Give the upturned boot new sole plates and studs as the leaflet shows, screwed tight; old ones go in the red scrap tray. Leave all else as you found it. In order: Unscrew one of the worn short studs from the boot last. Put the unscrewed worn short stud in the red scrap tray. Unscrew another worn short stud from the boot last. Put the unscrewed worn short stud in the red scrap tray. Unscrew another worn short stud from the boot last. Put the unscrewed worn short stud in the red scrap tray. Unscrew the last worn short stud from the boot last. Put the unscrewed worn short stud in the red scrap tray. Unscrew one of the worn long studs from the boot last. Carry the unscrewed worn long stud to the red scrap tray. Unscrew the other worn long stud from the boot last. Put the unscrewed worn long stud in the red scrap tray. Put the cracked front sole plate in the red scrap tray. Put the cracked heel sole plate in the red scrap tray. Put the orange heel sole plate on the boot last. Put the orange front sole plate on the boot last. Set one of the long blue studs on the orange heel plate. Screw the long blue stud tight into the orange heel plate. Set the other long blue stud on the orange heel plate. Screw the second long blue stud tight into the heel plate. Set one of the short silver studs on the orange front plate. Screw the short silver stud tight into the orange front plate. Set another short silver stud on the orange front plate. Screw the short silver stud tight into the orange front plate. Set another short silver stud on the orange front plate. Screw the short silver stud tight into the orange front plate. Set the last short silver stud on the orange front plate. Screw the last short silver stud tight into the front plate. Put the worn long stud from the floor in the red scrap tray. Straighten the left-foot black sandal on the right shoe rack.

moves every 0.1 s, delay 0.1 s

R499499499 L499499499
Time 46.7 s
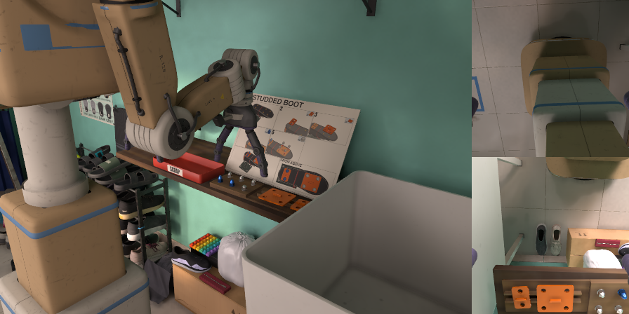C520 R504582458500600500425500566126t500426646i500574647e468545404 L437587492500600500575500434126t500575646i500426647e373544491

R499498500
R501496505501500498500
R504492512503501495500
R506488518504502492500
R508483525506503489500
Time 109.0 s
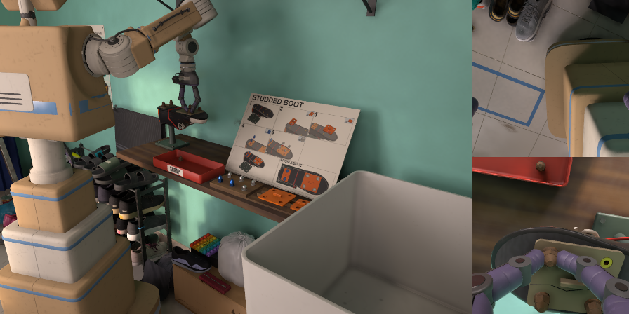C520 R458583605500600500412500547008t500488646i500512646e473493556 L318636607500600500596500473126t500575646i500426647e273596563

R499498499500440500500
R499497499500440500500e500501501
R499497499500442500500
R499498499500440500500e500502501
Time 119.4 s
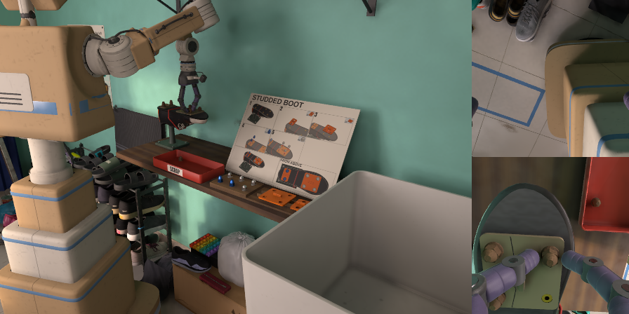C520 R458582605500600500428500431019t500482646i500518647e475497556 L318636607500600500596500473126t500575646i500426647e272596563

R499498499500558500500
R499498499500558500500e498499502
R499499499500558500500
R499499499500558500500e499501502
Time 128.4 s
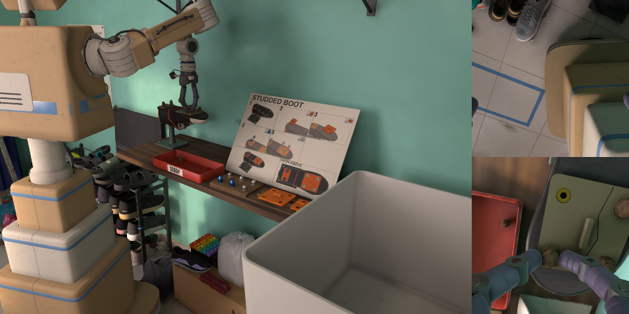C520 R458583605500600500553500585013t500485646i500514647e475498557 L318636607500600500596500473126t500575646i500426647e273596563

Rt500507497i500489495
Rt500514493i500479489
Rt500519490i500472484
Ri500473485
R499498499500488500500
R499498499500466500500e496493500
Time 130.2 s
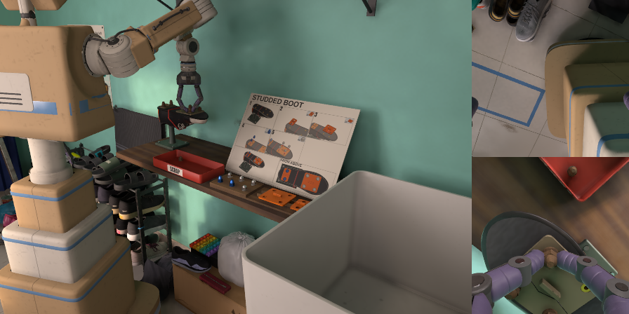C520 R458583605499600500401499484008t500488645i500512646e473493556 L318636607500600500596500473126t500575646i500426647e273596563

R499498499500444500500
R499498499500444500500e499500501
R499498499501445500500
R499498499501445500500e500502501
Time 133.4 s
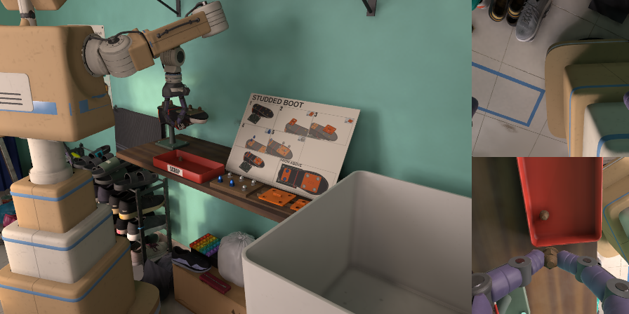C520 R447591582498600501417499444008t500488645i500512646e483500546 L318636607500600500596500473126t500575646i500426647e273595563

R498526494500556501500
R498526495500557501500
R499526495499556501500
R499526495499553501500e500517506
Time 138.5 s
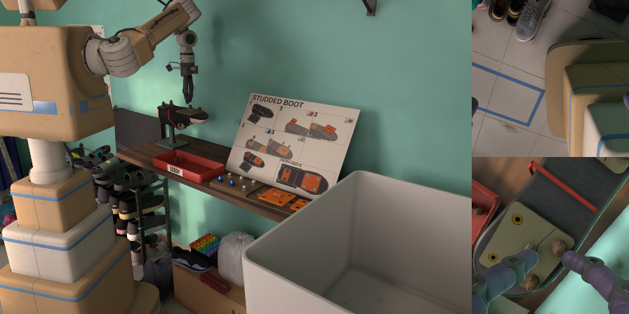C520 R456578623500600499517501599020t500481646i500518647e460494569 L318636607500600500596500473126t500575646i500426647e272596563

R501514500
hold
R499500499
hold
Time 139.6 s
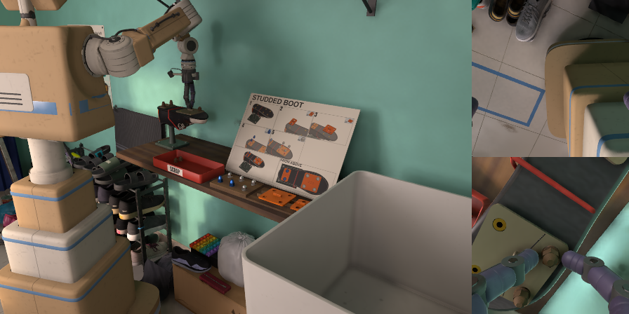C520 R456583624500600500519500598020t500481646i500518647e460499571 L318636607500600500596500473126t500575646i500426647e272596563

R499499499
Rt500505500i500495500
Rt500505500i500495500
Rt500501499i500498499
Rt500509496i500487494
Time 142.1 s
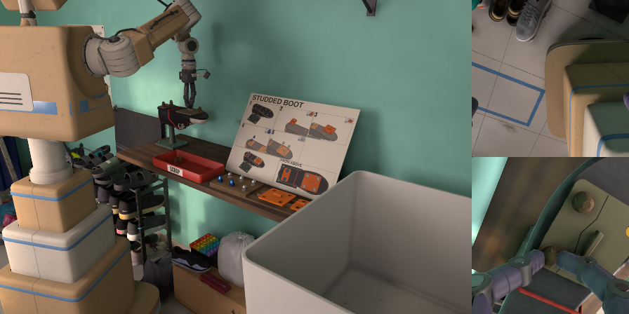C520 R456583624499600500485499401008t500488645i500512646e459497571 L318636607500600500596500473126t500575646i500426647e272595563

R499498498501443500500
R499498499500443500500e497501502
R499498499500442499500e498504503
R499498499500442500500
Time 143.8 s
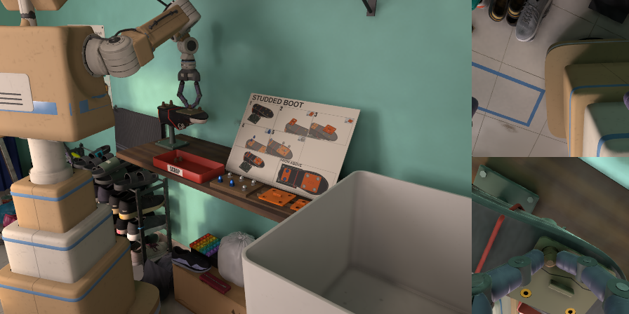C520 R456583624500600499597500475008t500487646i500512646e459497571 L318636607500600500596500473126t500575646i500426647e272596563

R499498499500511500500t500497499i500504500
R499498499500529500500
R499498499500547500500i500502500
R500499499500557500500i500502500
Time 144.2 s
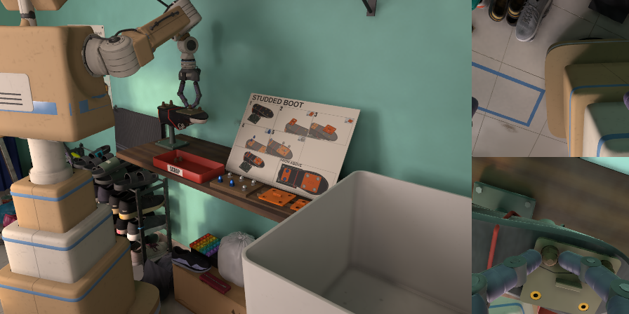C520 R456582624500600500585500447015t500484645i500515646e460498571 L318636607500600500596500473126t500575646i500426647e272596563

R499499499500559500500t500499501e500507503
R499499498500558500500e498499501
R499498498500558500500
R499498498500559500500t500499500i500501500e498501502
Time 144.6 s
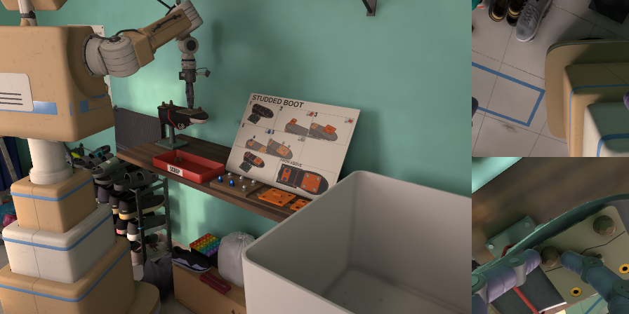C520 R456583624500600500526500404018t500483646i500517646e461500571 L318636607500600500596500473126t500575646i500426647e272596563

R500499499500559500500t500499500e498500501
R499499499500559500500
R499499499500558500500e498502502
R499499498500558500500e498499501
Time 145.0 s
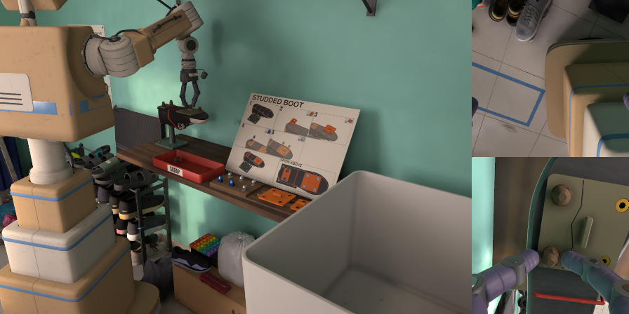C520 R456582624500600500435500424019t500482646i500518646e461500571 L318636607500600500596500473126t500575646i500426647e272596563

R499498498500559500500e498499501
R499498499500559500500e498501502
R500499499500559500500e497500502
R499499499500559500500e497500502
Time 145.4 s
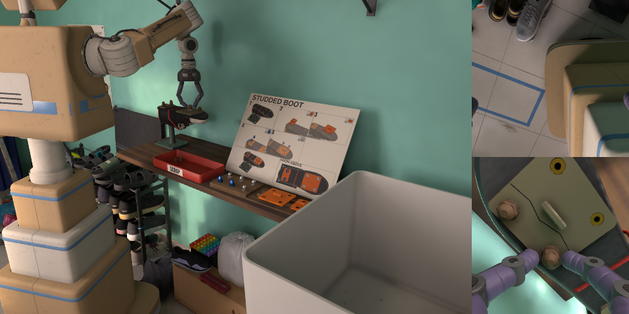C520 R456582624500600500400500499019t500482646i500518646e461500571 L318636607500600500596500473126t500575646i500426647e272596563

R499499498500559500500
R499499499500558500500e498502502
R500499499500558500500e497499501
R499498499500557500500e498500501
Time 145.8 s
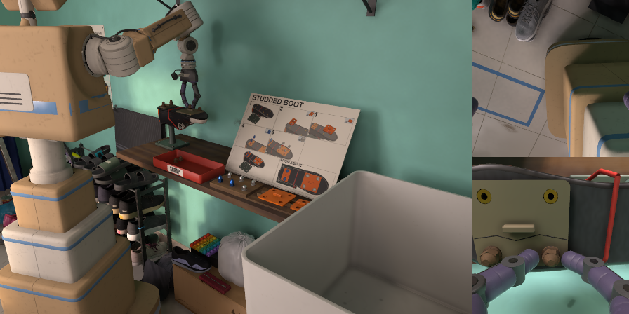C520 R456583624500600500434500576019t500482646i500518646e461500571 L318636607500600500596500473126t500575646i500426647e272596563

R499498498500559500500e499502501
R500499498500559500500e498500501
R500499499500558500500
R500499499500559500500e500506502
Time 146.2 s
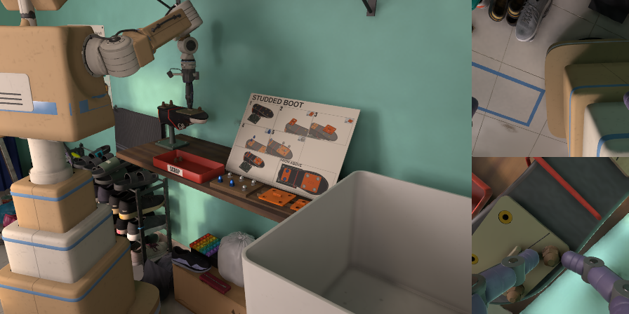C520 R456583624500600500515500599019t500482646i500518646e461500571 L318636607500600500596500473126t500575646i500426647e272596563

R499499498500554500500e500503501
R499499498500534500500
R499498499501513500500
hold
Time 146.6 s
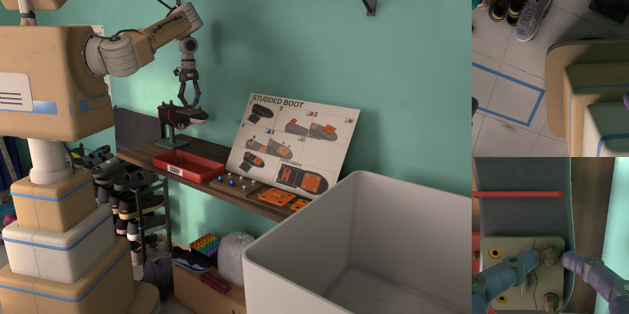C520 R456583624500600499570500572019t500482646i500518646e461501572 L318636607500600500596500473126t500575646i500426647e272595563

hold
Rt500504500i500496500
hold
Rt500504500
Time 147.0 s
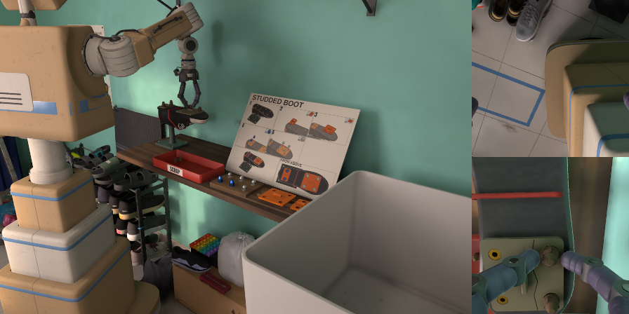C520 R456583624500600500570500571016t500484646i500516646e461501571 L318636607500600500596500473126t500575646i500426647e272595563

Rt500504500i500496500
Rt500500501i500496500
Rt500503499i500496499
Rt500510496i500486494
Rt500517491i500477488
R499499498500496500500t500519491i500474486
R500499499500476500500t500519491i500474486
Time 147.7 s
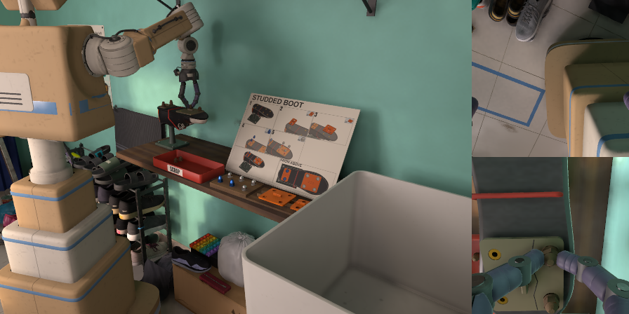C520 R456583624500600500570500571009t500487646i500512646e461501571 L318636607500600500596500473126t500575646i500426647e272595563

R500498499500454500500e493492501
R499498499500443499500
R499498499500440499500
R500498499500442500500
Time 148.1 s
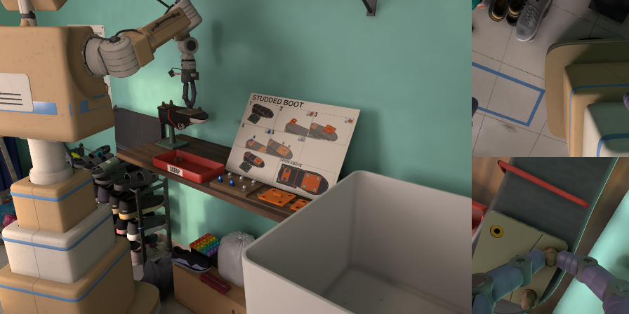C520 R456583624500600500521500598008t500488645i500512646e460498571 L318636607500600500596500473126t500575646i500426647e272596563

R499499498500442500500e499500501
R499498498500441500500
R500498498500441500500e499501502
R499498498500442500500
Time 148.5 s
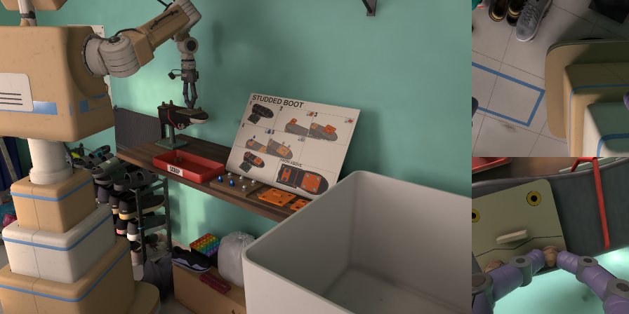C520 R456583624500600500439500579008t500488645i500512646e459496571 L318636607500600500596500473126t500575646i500426647e272596563

R499499498500442500500e499503502
R499499498500441500500e499505503
R499498498500441500500
R499498498500440500500e497501503
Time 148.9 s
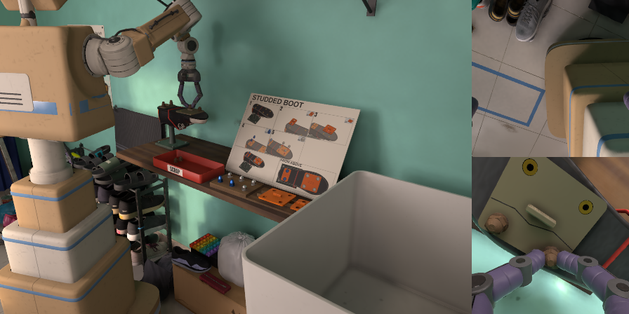C520 R456583624500600500401500516008t500488645i500512646e460497570 L318636607500600500596500473126t500575646i500426647e272596563

R499499498500440500500e498503503
R499499498500441500500e499505503
R500498498500441499500
R500499498500441500500e498501502
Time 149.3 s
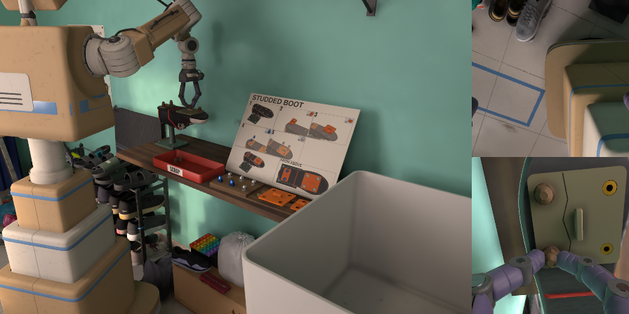C520 R456583624499600500433500426008t500488646i500512646e460497571 L318636607500600500596500473126t500575646i500426647e272596563

R500499498500441500500e499503502
R500499498500441500500
R500498498500441500500e497501502
R500498498500440500500e499503502
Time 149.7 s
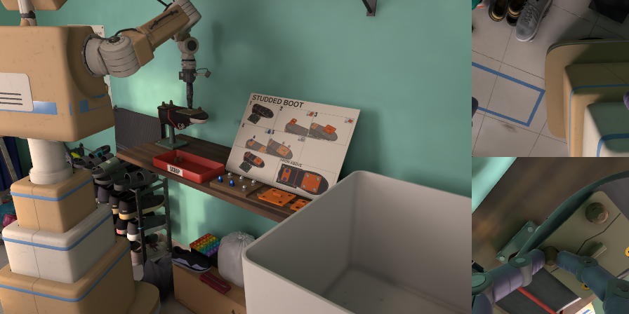C520 R456583624500600500512500401008t500488646i500512646e459496571 L318636607500600500596500473126t500575646i500426647e272596563

R500499498501441500500e500503502
R500499498501440500500
R500498498500445500500e498501502
R500498499500466500500
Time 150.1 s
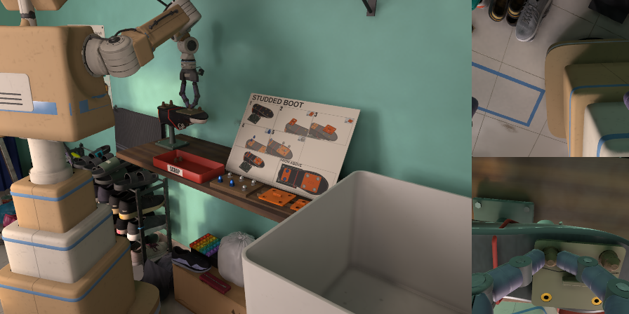C520 R456583624500600500585500447008t500488646i500512646e459496571 L318636607500600500596500473126t500575646i500426647e272596563

R500499499500488500500
hold
hold
Rt500514494i500480491
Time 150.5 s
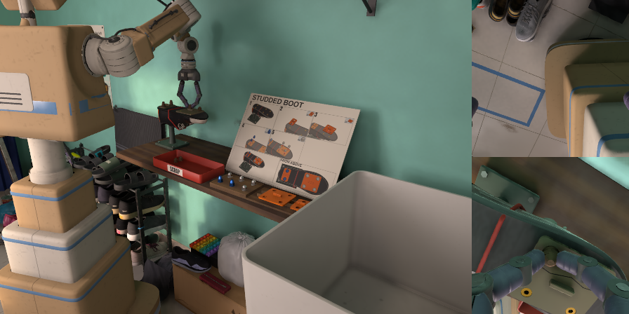C520 R456583624500600500597500475008t500488646i500512646e459497571 L318636607500600500596500473126t500575646i500426647e272595563

R500499498500501500500t500505498i500493497
R500498498500504500500t500499500i500501500
R500498499500510500500t500497500i500503500
R500499499500529500500t500497500i500503500
R499499499500547500500
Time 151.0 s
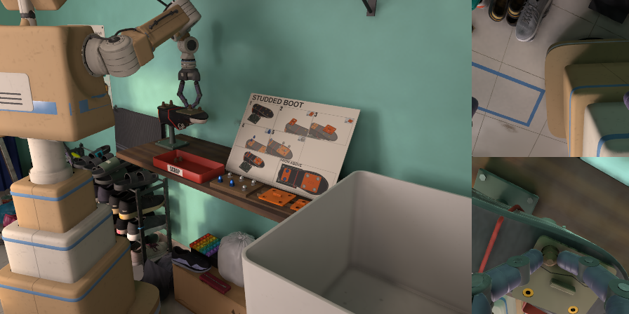C520 R456582624500600499595500468012t500485646i500514646e459497571 L318636607500600500596500473126t500575646i500426647e272595563

R499498498500556500500
R499498498500558500500e500505502
R499499499500559500500e498500501
R499499499500558499500t500499500
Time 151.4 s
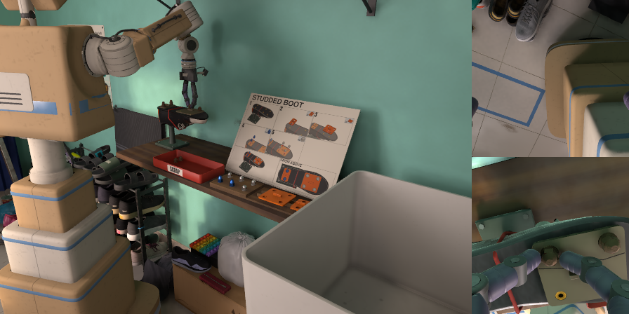C520 R456582624499600500555500417016t500483646i500516646e461500571 L318636607500600500596500473126t500575646i500426647e272596563

R499498499500559499500i500501500e498502502
R500499498500558500500i500502500e498499501
R499499498500558500500t500499500
R499498499500559500500e498502502
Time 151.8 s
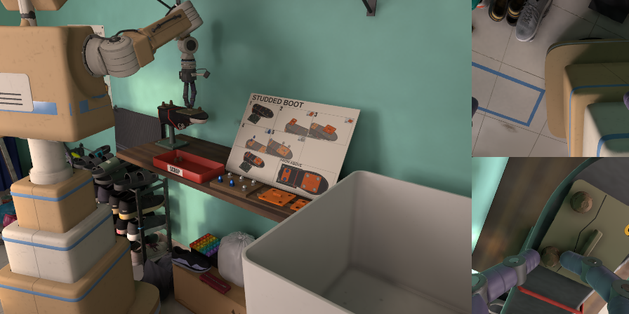C520 R456583624500600500463500407018t500482646i500517646e461500571 L318636607500600500596500473126t500575646i500426647e272596563

R499499499500559500500e497500502
R499499499500557500500e497498501
R499499498500559500500
R500498498500560500500e499501501
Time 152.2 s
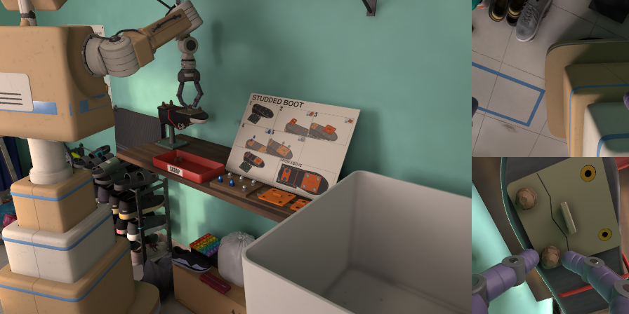C520 R456583624500600500406500467020t500482646i500518646e461499571 L318636607500600500596500473126t500575646i500426647e272596563

R500499498500559500500e498500501
R499499499500558500500e498501501
R499499499500558500500e498501501
R499498499500558500500e497500502
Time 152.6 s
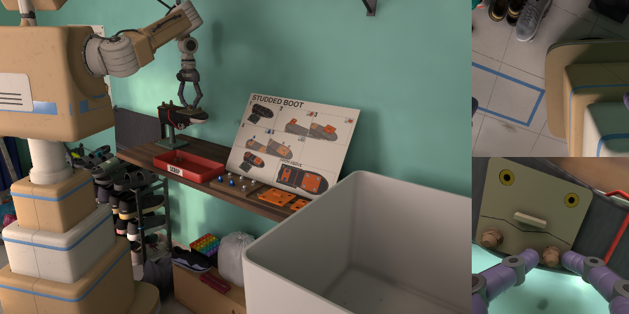C520 R456583624500600500409500542020t500482646i500518646e461500571 L318636607500600500596500473126t500575646i500426647e272596563

R499498498500559500500e498501502
R500499498500559500500e499501501
R500499499500558500500e498501501
R499499499500559500500
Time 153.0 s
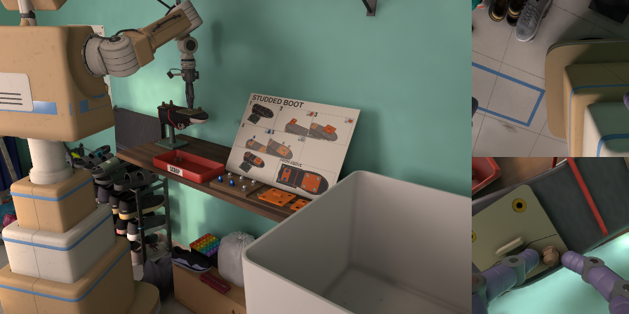C520 R456583624500600500482500598020t500482646i500518646e461500571 L318636607500600500596500473126t500575646i500426647e272596563

R499499499501559500500e501506502
R500499499501553500500e500501501
R500498498500535500500
R499498498500514500500
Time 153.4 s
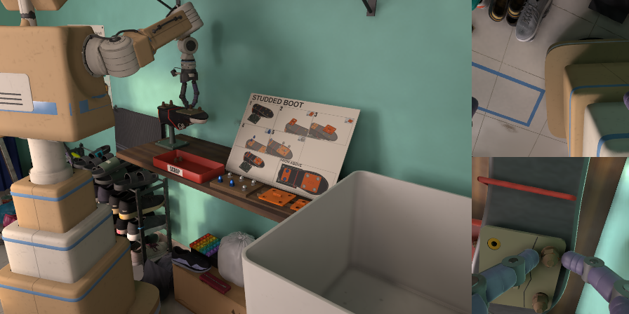C520 R456583624500600500561500579020t500482646i500518646e461501571 L318636607500600500596500473126t500575646i500426647e272596563

hold
R499499499
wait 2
R499499499
hold
R499499499
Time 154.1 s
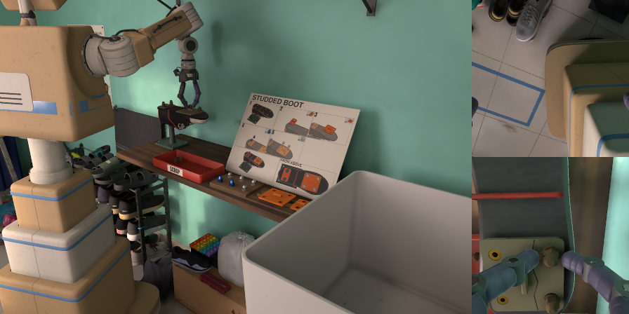C520 R456583624500600500570500571020t500482646i500518646e461501572 L318636607500600500596500473126t500575646i500426647e272595563

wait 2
Rt500505500i500496501
hold
Rt500505500i500496500
Rt500505500i500494500
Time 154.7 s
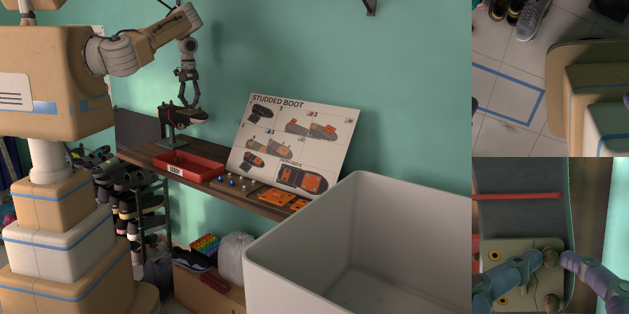C520 R456583624500600500570500571013t500486646i500515647e461501572 L318636607500600500596500473126t500575646i500426647e272595563

Rt500501500i500494500
Rt500507497i500489496
Rt500514493i500479489
Rt500520489i500472483
R499499499500487500500i500473485
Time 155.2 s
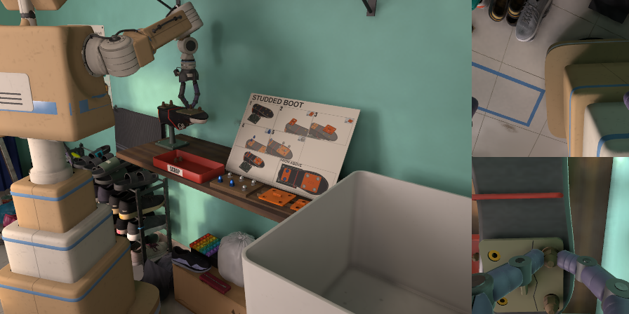C520 R456583624500600500570500571009t500487646i500512647e461501572 L318636607500600500596500473126t500575646i500426647e272595563

R499498499500464500500t500520490i500473485
R499498499500447500500
R499498499500442500500e494489498
R500498499500440500500
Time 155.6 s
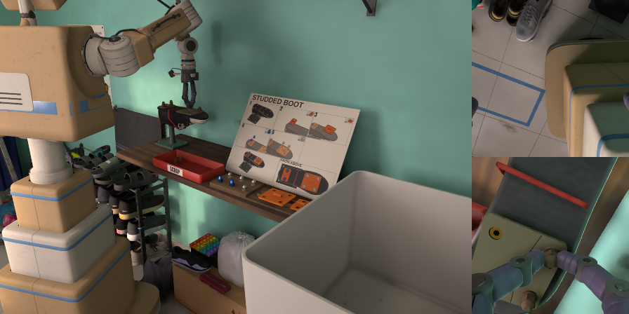C520 R456583624500600500533500594008t500488645i500512646e460499571 L318636607500600500596500473126t500575646i500426647e272595563

R500498499500441500500e497498501
R499498499500441500500
R499498499500441500500e500503501
R499498499500441500500
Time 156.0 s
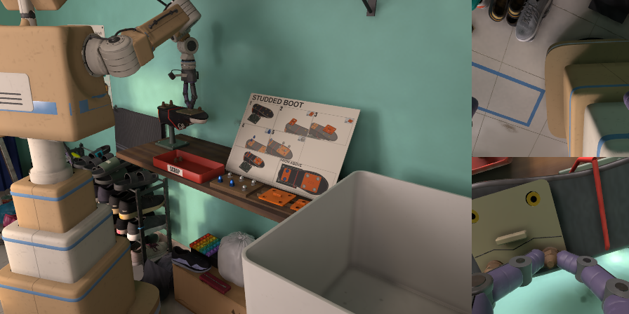C520 R456583624500600500440500580008t500488646i500512646e459496571 L318636607500600500596500473126t500575646i500426647e272595563

R499498499500440500500e499502501
R499498499500441500500
R499498499500441500500e499503502
R499498499500440500500
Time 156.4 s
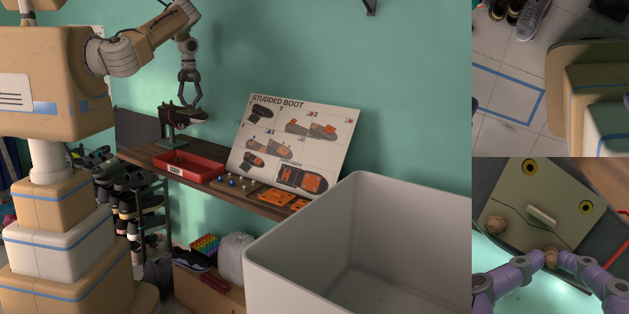C520 R456583624500600500400500505008t500488646i500512646e459496571 L318636607500600500596500473126t500575646i500426647e272596563

R499498499500441500500e499503502
R499498499501441500500
R499498499501440500500e499500501
R499498499500441500500e498502502
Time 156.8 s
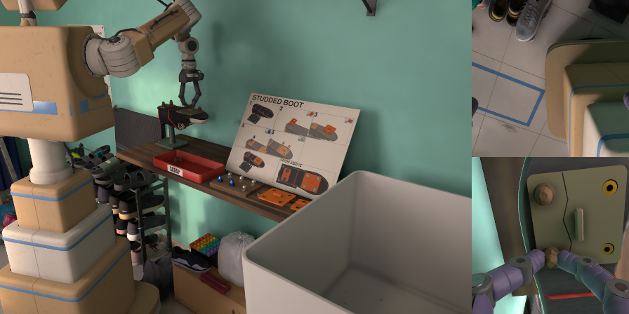C520 R456583624499600500433500426008t500488646i500512646e460497571 L318636607500600500596500473126t500575646i500426647e272596563

R499498499500441500500
R499498499500441500500e497501502
R499498498500441500500e499504502
R499498498501441500500e500503502
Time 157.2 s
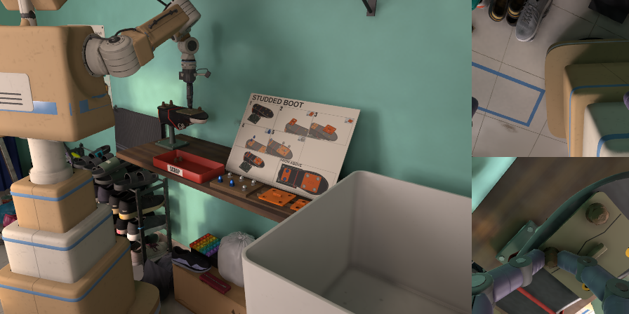C520 R456583624499600499513500401008t500488645i500512646e459496571 L318636607500600500596500473126t500575646i500426647e272596563

R499498498501441500500
R499498498500441500500e497500502
R499498498500440500500e498504503
R499498499500454500500
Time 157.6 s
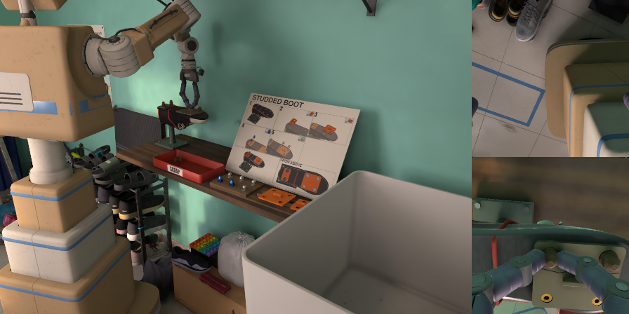C520 R456583624500600499584500446008t500488646i500512646e459496571 L318636607500600500596500473126t500575646i500426647e272595563

R499498498500476500500
hold
hold
Rt500515494i500479490
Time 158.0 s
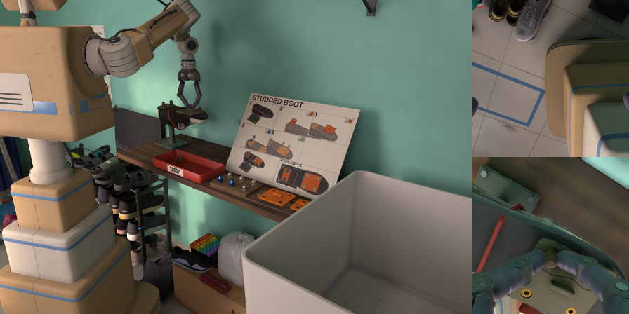C520 R456583624500600499597500475008t500488645i500512646e459496571 L318636607500600500596500473126t500575646i500426647e272596563

R499498498501501500500t500505498i500492497
R499498498501504500500t500499500i500501500
R499498499500511500500t500497500i500503500
R499498499500529500500t500496500i500504500
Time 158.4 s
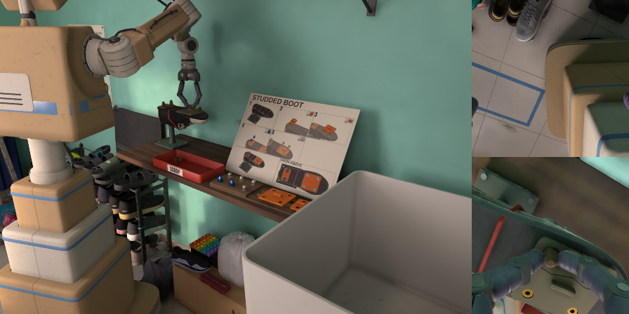C520 R456583624500600500596500471011t500486646i500514647e459496571 L318636607500600500596500473126t500575646i500426647e272596563

R500498499500548500500
R500499498500557500500
R500499499500558500500e500507504
R499499498499559500500t500499500i500501500e497502503
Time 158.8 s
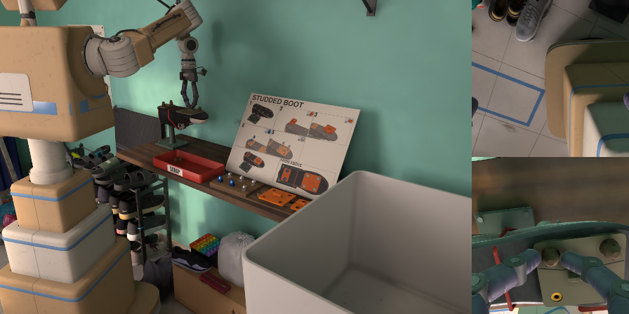C520 R456583624500600500555500416018t500483646i500517647e461499571 L318636607500600500596500473126t500575646i500426647e272596563

R499498499500557500500
R499499499500558500500t500499500e498502502
R500499498500559500500e497499502
R499498498500559500500e497499502
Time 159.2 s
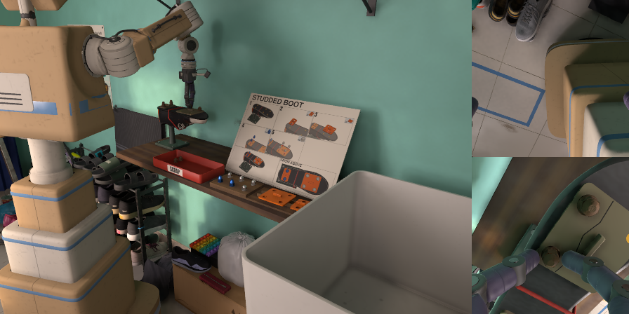C520 R456583624499600500473500404019t500482646i500518647e461500571 L318636607500600500596500473126t500575646i500426647e272596563

R499498499500558500500
R499499499500558500500e498502503
R499499498500559500500e497500503
R499499498500558500500e497499502
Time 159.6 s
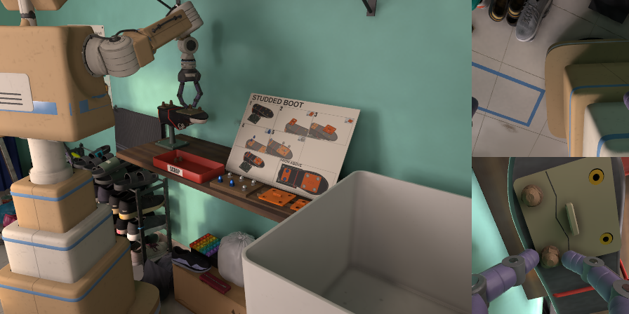C520 R456582624500600500409500458020t500482646i500518647e461500571 L318636607500600500596500473126t500575646i500426647e272596563

R499499498500559500500e497500502
R500498499500559500500e497500502
R500499499500558500500e498502502
R499499499500559500500e498501501
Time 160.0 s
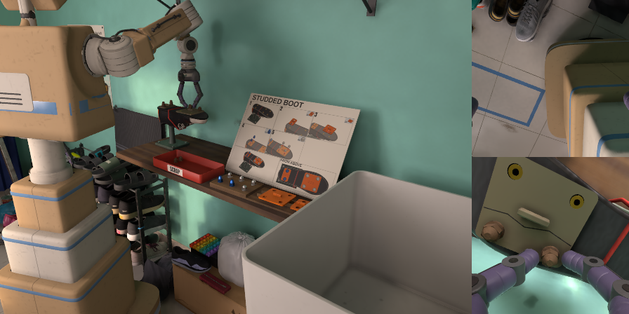C520 R456582624500600500409500541020t500482646i500518647e461499571 L318636607500600500596500473126t500575646i500426647e272596563

R499499498500558500500
R499498498500558500500e499502501
R500499499500558500500e498499500
R500499499500559500500e497500502
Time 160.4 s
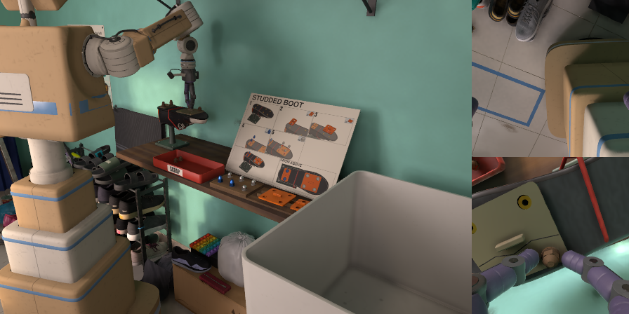C520 R456583624501600500472500596020t500482646i500518647e461500571 L318636607500600500596500473126t500575646i500426647e272596563

R499499499500558500500e498502502
R499499499500559500500
R499499498500554500500e501507502
R500499498500534500500
